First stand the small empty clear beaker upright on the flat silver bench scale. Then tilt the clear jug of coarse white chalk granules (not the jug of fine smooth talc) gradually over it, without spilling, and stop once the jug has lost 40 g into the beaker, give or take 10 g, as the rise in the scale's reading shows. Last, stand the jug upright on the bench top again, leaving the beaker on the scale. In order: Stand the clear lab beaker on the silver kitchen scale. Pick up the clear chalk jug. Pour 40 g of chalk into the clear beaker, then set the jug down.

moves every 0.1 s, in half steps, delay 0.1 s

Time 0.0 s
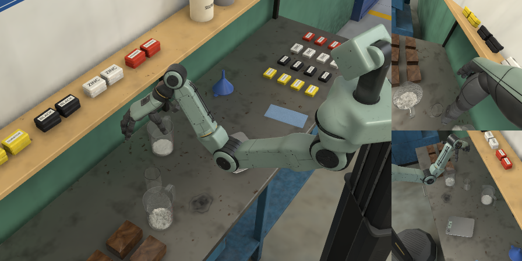C544 R446788542500600500401500486115t519487648i527625649m505626650r484626645e522796522

hold
R497508502500502500500t500503501i500496501m500496500r500496500
R491520508500504500500i500498501m500499500r500495500
R485536514500506500500t500514503i500493502m500496500
R480554522500510500500t500502501i500499500r500499500
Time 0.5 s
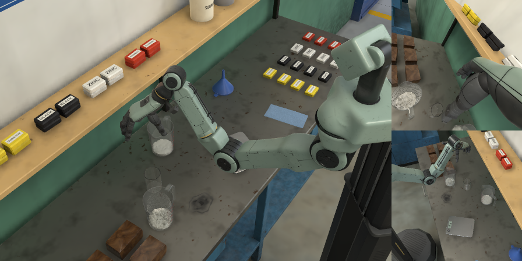C544 R444792543500600500401500489112t519492649i527622650m505623650r484622645e523797521

R478570525500510500500t500506501i500496501m500497500
R481584526501508502500t500495499i500501499m500499500
R485592526501506502500
R491596524i500502499
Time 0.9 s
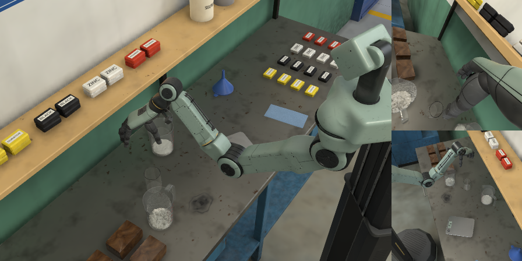C544 R440807548500600500400500495107t519494649i527619651m505621650r484622645e526802519

R498596523501500502500
R502596522501496502500
R507594519501494502500
R511590514501492502500
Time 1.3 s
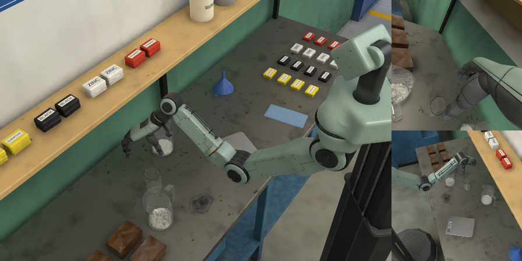C544 R440828553500600500400500493110t519492649i527621650m505621650r484622645e532809518

R512578512501492502500
R511564510500494500500
R509548506500494500500
R507534503
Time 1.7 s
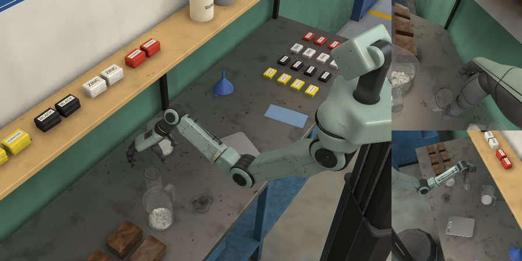C544 R442846556500600500401500487110t519492649i527621650m505621650r484622645e538814517

R504518502501498502500
R503506501
hold
R500500500
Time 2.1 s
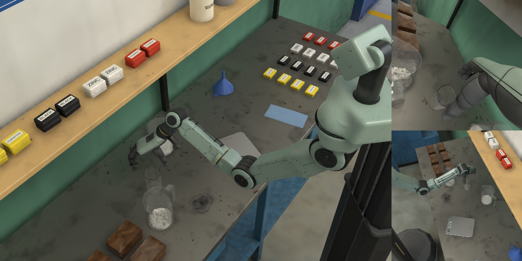C544 R443848556500600500401500486110t519492649i527621650m505621650r484622645e539815517

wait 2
R500502500i500499500
R502512499t500503500i500495500m500496500r500496500
R503526498t500507500i500492500m500493500r500493500
R503542498t500509500i500490500m500490500r500490500
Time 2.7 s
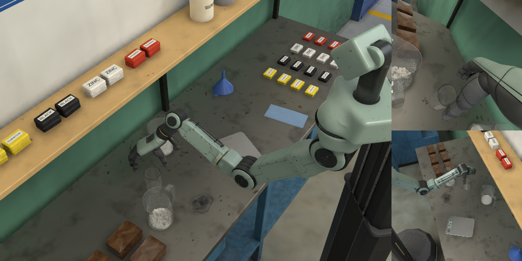C544 R443850556500600500401500486105t519494649i527617650m505619650r484620645e539815517

R502554499t500510499i500490500m500489500r500489500
R502556499t500510500i500490500m500489500r500489500
R502550499t500510500i500490500m500489500r500489500
R502538499t500511500i500489500m500489500r500489500
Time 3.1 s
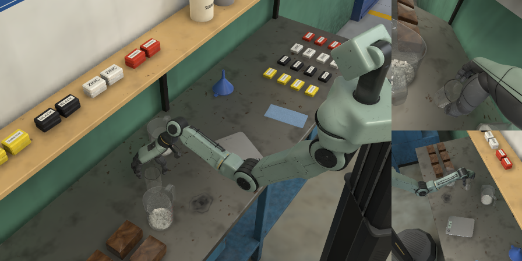C544 R443863556500600500401500486077t520507649i527603650m505604650r484604645e542817515

R500526500t500510500i500489500m500489500r500489500
R500514500t500509500i500495500m500495500r500495500
Rt500497500i500501500m500499500r500495500
Rt500506500i500496500m500499500r500496500
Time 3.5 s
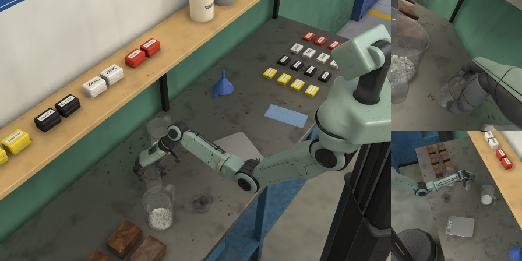C544 R443866556500600500401500486065t519513649i527597650m505596650r484595645e542818515

Rt501514499i500491499m500496499
Rt501522498i500488499m500494499
hold
Rt501522497i499487498m500493499r500498500
Rm500492499
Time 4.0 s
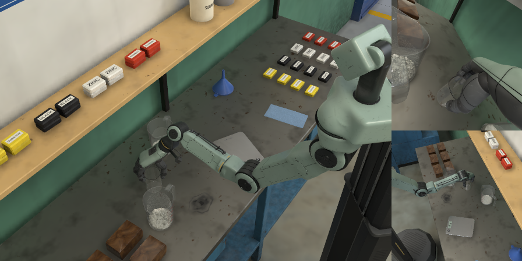C544 R444866556500600500401500486062t519514649i528596650m505596650r484591645e542818515

Rt501521497
hold
R500498500
R500486500
R501470502
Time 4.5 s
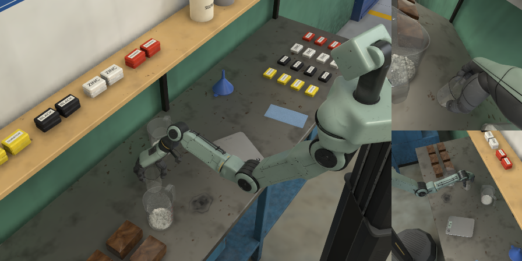C544 R444866556500600500401500486062t520515649i527596650m505595650r484589645e542818515

R509448506500502500500
R522436512499504498500
R544438525499510498500
R564448536500514500500
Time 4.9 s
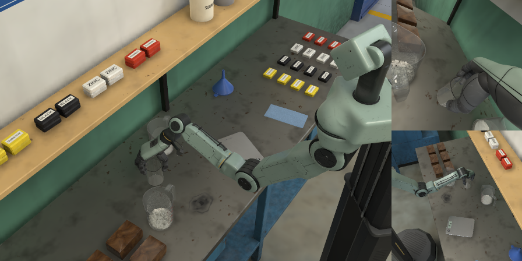C544 R449853559500600500400500490061t520515649i527595650m504596650r484589645e544818516

R579470545500516500500
R584488549499518498500
R585498551499518498500
R585500551499518498500
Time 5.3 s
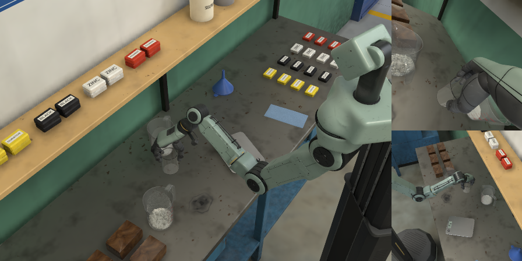C544 R467849569499600500400499503061t520515649i527595650m504596650r484589645e554823517

R587502550499518498500
R588500551501518497500
R588500551501518497500
R587500550499518498500
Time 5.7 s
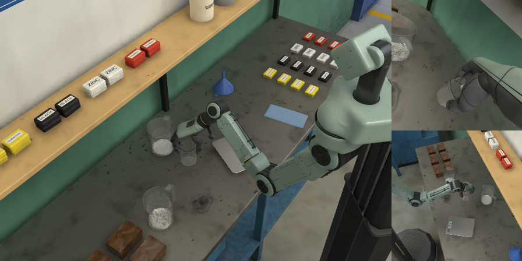C544 R484849579500600500401500516061t520515649i527595650m504596650r484589645e562826517

R585500551499518498500
R585500551501518497500
R587502550501518497500
R587500550500518500500
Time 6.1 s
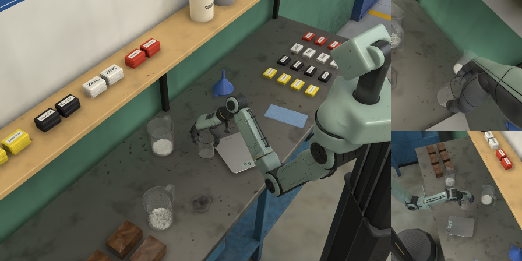C544 R503849590500600500404500529061t520515649i527595650m504596650r484589645e570829518

R587500550500518500500
R584500549501518497500
R579508548501518497500
R571518543499516498500
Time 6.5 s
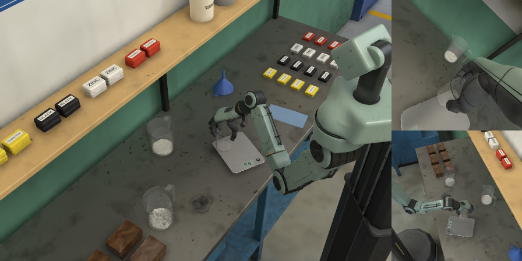C544 R524850602500600500410500544061t520515649i527595650m504596650r484589645e579829520

R551532530500510500500t500520498m501492498
R531540516502506499500
R513538506
R503528501
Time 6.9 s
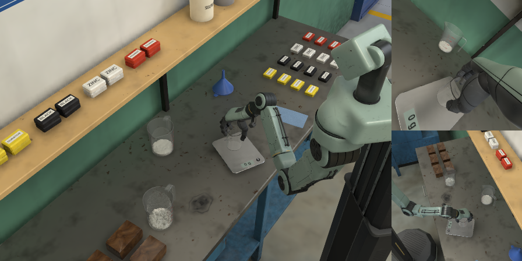C544 R533857607500600499413500549061t519515649i527595649m505596650r484589645e582830520

R500514500
hold
hold
hold
hold
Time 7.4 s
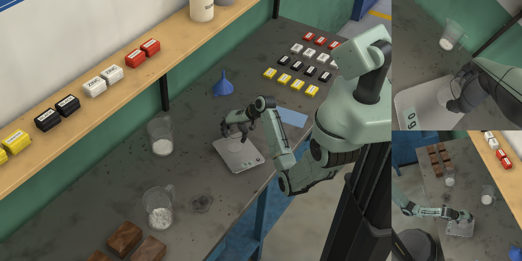C544 R533860607500600500413500549061t519515649i527595649m505596650r484589645e583831518

R499502498
R499506498
R500510500
R500510500
R500510500
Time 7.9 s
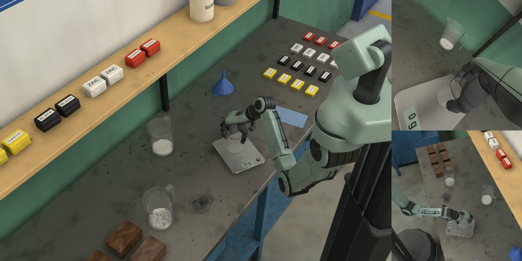C544 R532861607500600500413501549061t519515649i527595649m505596650r484589645e583831518

R500508500
R500498500
R500498500
hold
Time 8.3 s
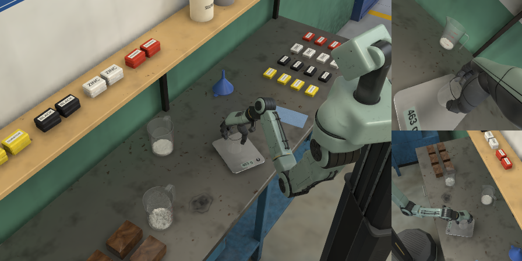C544 R532862607500600500413500549061t519515649i527594649m505595650r484589645e583831518

hold
hold
hold
Rt500520498i499490500m501492499
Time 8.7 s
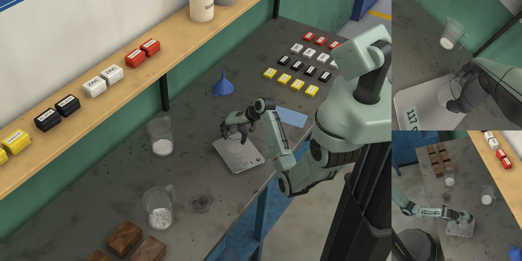C544 R532862607500600500413500549061t519515649i527594649m505595650r484589645e583831518

Rt500515499i499497500m501495499
Rt499496502i499516498m501504499r500509500
Rt505462494i500539490m501535492r500524498
Rt505449485i500556478m500548485r500547489
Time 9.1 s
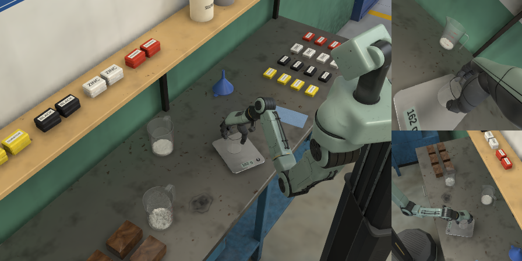C544 R532862607500600500413500549064t519515649i527598650m505597650r484591646e583831518

Rt501452479m500546482r500552481
Rt496474482
Rt496489490i500508494
Rm500508495r500510493
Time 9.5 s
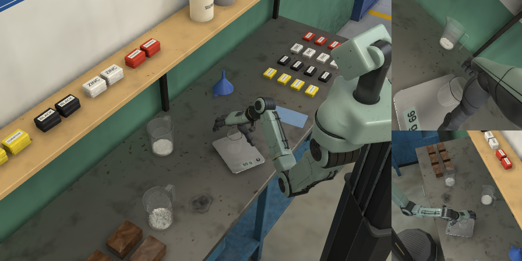C544 R532862607500600500413500549115t521461632i527652629m505648632r484647630e583831518

Rt500498497m500506496
hold
hold
R502486499
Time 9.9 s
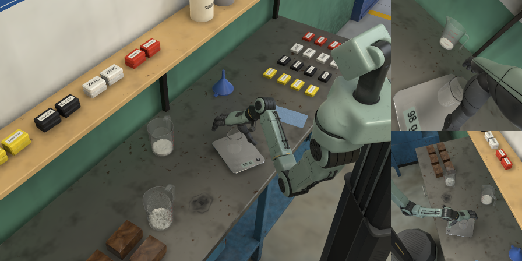C544 R532862607500600500413500549115t520457626i527655626m505656627r484656623e583831518

R502470499
R499448498
R495434496497500502500
R483430484487500506500
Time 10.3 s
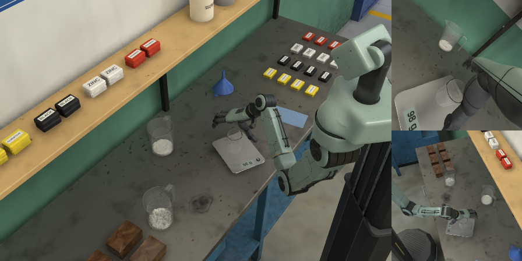C544 R533855607500600500413500549115t520456626i527655626m505656627r484656623e582830519

R470438471479500511500
R461458463473500514500
R458476458470500516500
R455484455468500517500
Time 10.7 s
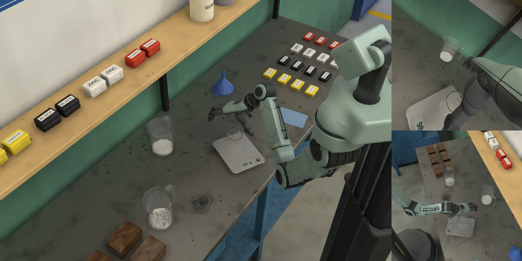C544 R525842599491598484413500549115t520456626i527656626m505656627r484656623e580827525

R455486455468502517500
R455488455468502517500
R455490455469500519500
R454496453469500519500
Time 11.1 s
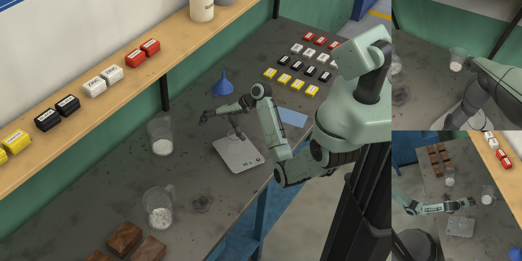C544 R514838588479590462413500549115t520456626i527656626m505656627r484656623e578827525

R454502453469502519500
R452508452468502517500
R450514449468500517500
R450522449471500518500
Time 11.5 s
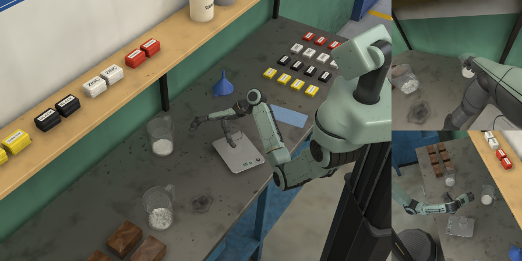C544 R505838578468577445413500550115t520456626i527656626m505656627r484656623e578828523

R450528449471502518500
R449534444469502519500
R446540444469502519500
R446548444470502516500
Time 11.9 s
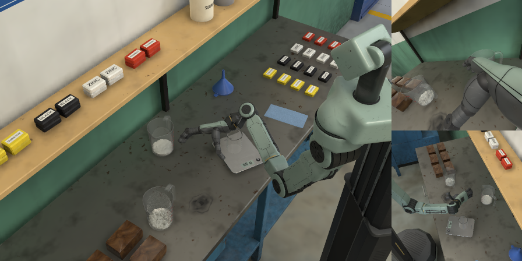C544 R492843566459557429413500550115t520456626i527656626m505656627r484656623e577831517

R445552442470502516500
R446554444471502518500
R450552449474502516500
R458544455480502513500
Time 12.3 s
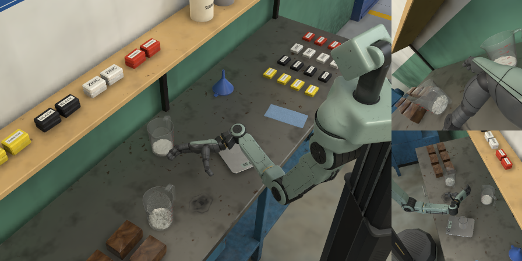C544 R479854551453531417413500550115t520456626i527656626m505656627r484656623e574833510

R465536463483504511500
R474526474485502507500
R484518482490502504500
R492508491497502502500
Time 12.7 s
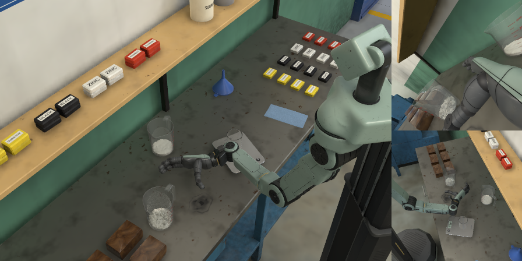C544 R472860545450518415414500550115t520456626i527656626m505656627r484656623e572833509

hold
hold
hold
hold
R493502488t500504503i500495504m500496504r500496504
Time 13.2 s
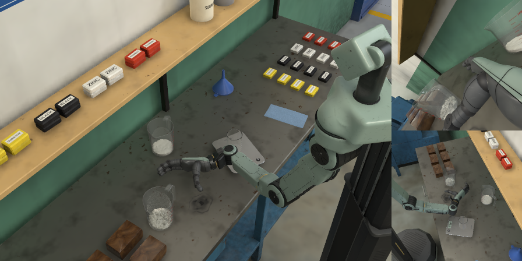C544 R471861543450516415414500551115t520456626i527656626m505656627r484656623e572833509

R483506473t500507506i500492507m500492507r500492507
R474508455t500510510i500489510m500489510r500489510
R467510438t500511509i500489509m500489509r500489509
R461512430t500511508i500489509m500489509r500489509
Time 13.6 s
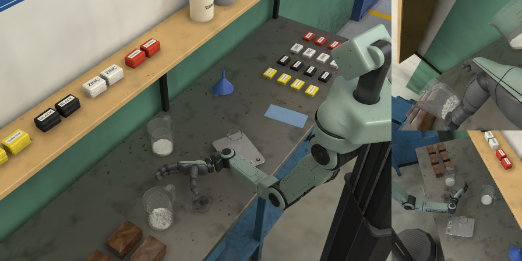C544 R466863536450516415414500551115t520464634i527647634m505647635r484647631e572834504

R459514426t500509505i500489508m500489508r500489508
R464512435t500506504i500496504m500495504r500495504
R470508448t500504502i500495503m500495503r500495503
R480506463t500502501
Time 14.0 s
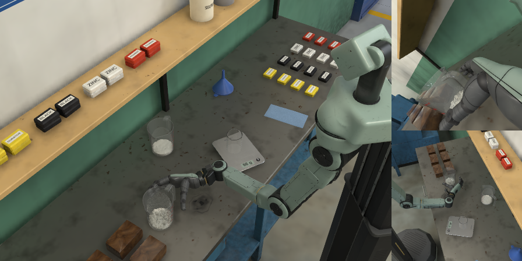C544 R458865521450516415414500551115t520475641i527636643m506636644r484637639e572836497

R485506476t500503501r500498501
R493502488t500501500i500495502m500497501
Rt500495497i501500500m499500500
Rt500500501
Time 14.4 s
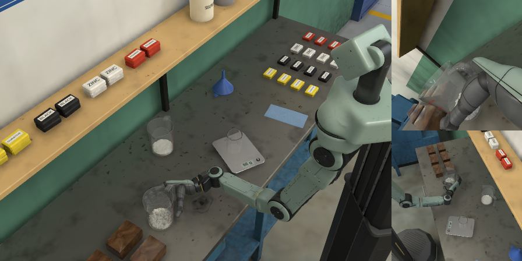C544 R455866517450516415414500551115t520478642i527631645m506633645r484634641e572836496

Rt500506502i500499500m500499500
Rt500501500i500500501m500499501r500499501
Rt500501500i500497502m500496503r500496503
Rt500502502i500494504m500493504r500492505
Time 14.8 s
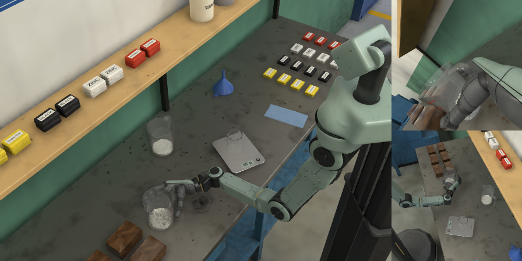C544 R455866517449516415414500551115t520481643i527632645m505632645r484634641e572836496

Rt500507505i500491504m500490503r500490504
Rt500510505i500489503m500489502r500489502
Rt500511504i500489502m500490501r500489500
Rt500512502r500489500
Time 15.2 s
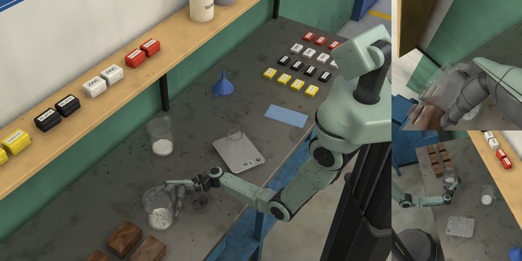C544 R455866517449516415414500551115t519484646i527623649m505622649r484623646e572836496

Ri500494500m500495500r500495500
Rt500494498i499500500m500495500r500496500
Rt500508502i500496501m500499500
Rt500522503i500491502m500497500
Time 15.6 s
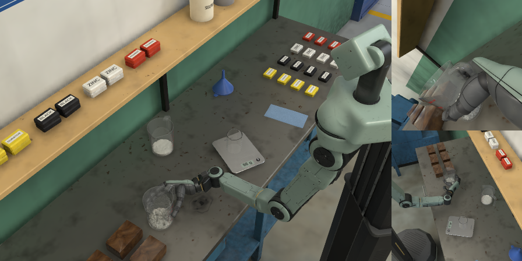C544 R455866517449516415414500551108t520489647i527617650m505615650r484613645e572836496

Rt501534503i500484502m500493500
Rt501533502i500481502m500490500r500495501
Rm500489500
Ri500480502
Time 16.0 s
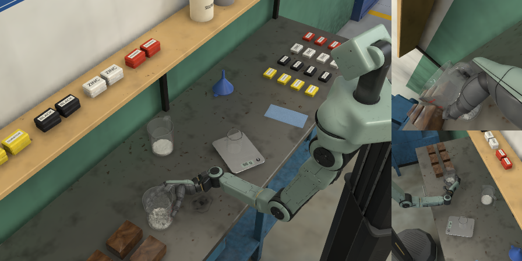C544 R455866517449516415414500551103t519495649i527617650m505615650r484613645e572836496

hold
Rr500496500
R502498499
R503486498
R508470497
R516446499
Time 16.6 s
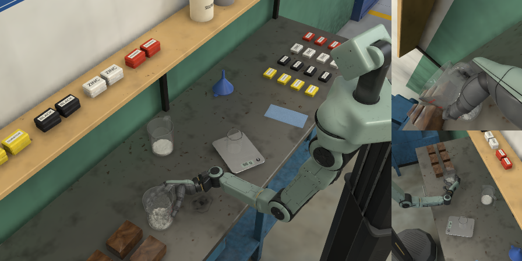C544 R455864517450516415414500551102t519494649i527616650m505615650r484612646e573837495

R524428501
R534416509501500502500
R541414521503500501500
R548420539503500498500
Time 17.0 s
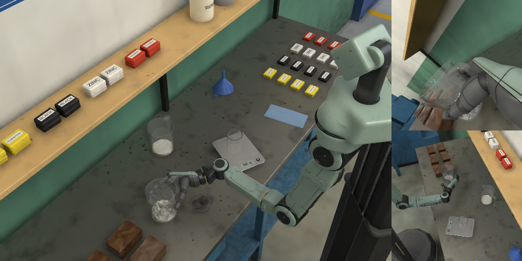C544 R462848518449517416414500552102t519494649i527616650m505615650r484612646e579838491

R551428553505498497500
R553442563505498497500
R554452572505500497500
R556458576507500496500
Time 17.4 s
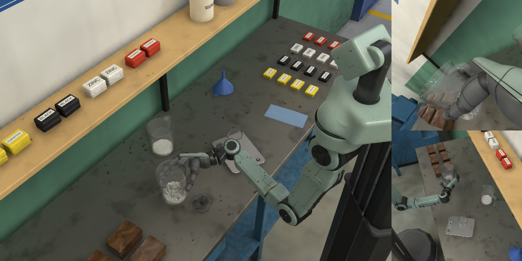C544 R472836528449522417415500552102t519494649i527616650m505615650r484612646e580838494

R557458577508498497500
R556460579508498497500
R556460579507500496500
R556460579507500496500
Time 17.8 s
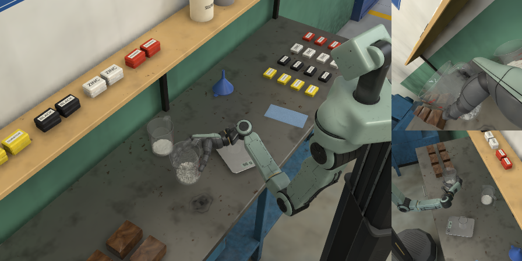C544 R486826547449528419415500553102t519494649i527616650m505615650r484612646e580835506

R558462579509498495500
R558464579509498495500
R557466580509500495500
R557470580510500494500
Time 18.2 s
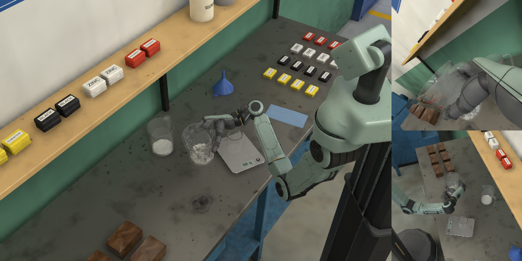C544 R499818564451535420415500553102t519494649i527616650m505615650r484612646e580830520

R559476581514500492500
R559486581515500491500
R559494581515500491500
R559500581517502489500
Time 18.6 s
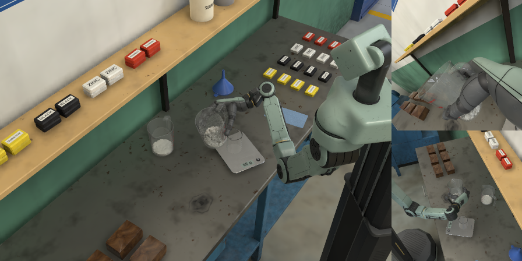C544 R511815580452544424416501553102t519494649i527616650m505615650r484612646e582824531

R559506581519502488500
R557514577520502487500
R556522576522502486500
R555528574524502485500
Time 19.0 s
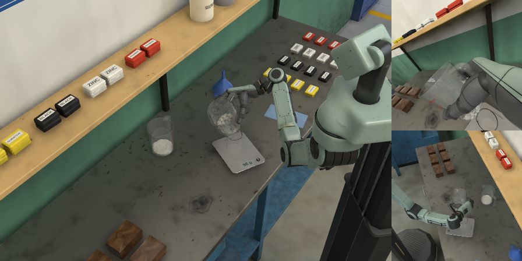C544 R524817598456558431416500555102t519494649i527616650m505615650r484612646e586816543

R555530574524502485500
R555530574524502485500
R554530572524502485500
R554530572524502485500
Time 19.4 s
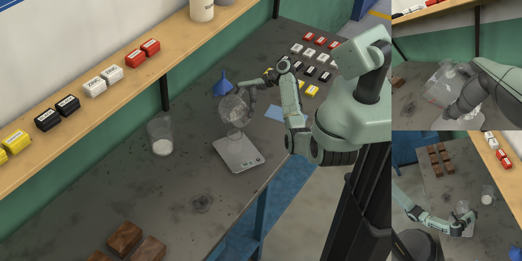C544 R539826617463574444417500556102t519494649i527616650m505615650r484612646e591806553

R553528571524502485500
R543524558527504483500
R530518540531502481500
R511508514531500481500
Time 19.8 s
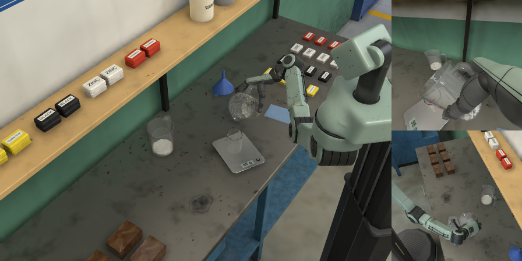C544 R549832631470585457418500557102t519494649i527616650m505615650r484612646e594801557

R494498494529500482500
R486494481526502481500
R484492477524500483500
R484492477524500483500
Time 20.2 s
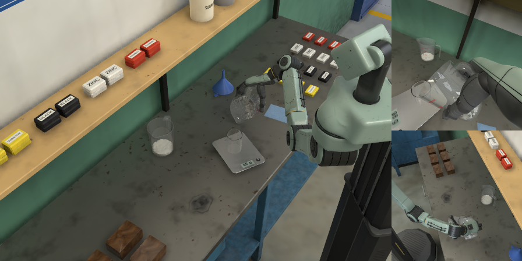C544 R550833632483596477418499558102t520494649i527616650m505615650r484612646e591808551

R485492479524500483500
R486492481521498485500t500530502i499480502m501490500r500495500
R488492481517498489500
R492496486514500492500
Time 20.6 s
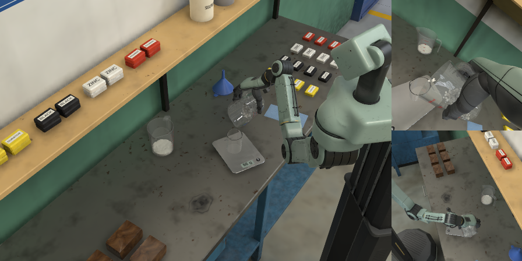C544 R547832628496600496418499557102t520494649i527616650m505614650r484612645e586817541

R495498491507500493500
R497498495502500496500
hold
hold
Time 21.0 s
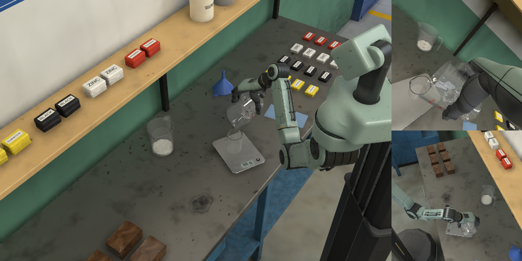C544 R546831627500600502418499557102t520494649i527616650m505614650r484611645e585818540

hold
hold
hold
hold
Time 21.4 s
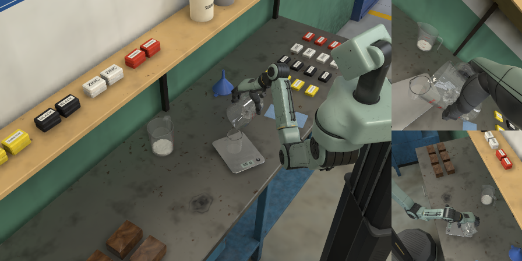C544 R546831627500600501418499557102t520494649i527616650m505614650r484611645e585818540

R496494493512500493500
R491490485522500486500
R489490479522500486500
R487490480519500486500
